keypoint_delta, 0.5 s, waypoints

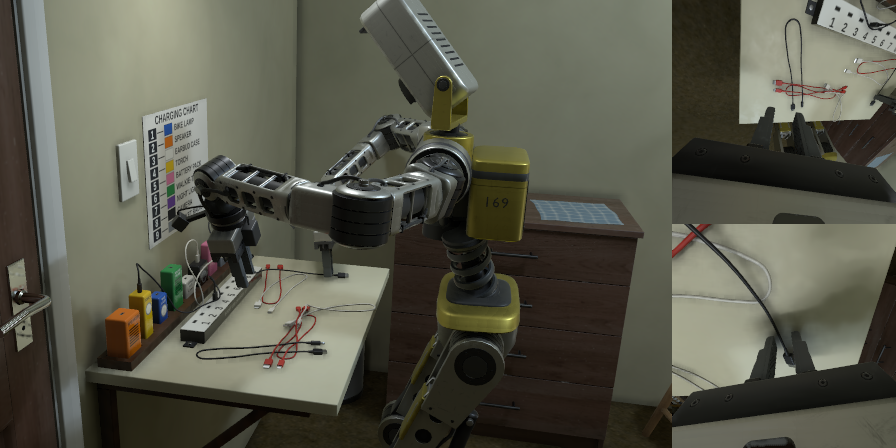R -2 656 1719, 10 99 -10, 12 9 99, 22. L -154 460 1176, 17 93 32, 19 -35 92, 27. Base. Camera 672, 1 29 96, 100 -3 0

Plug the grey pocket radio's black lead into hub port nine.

R499484501500500496501501504 L500500500 B500500500
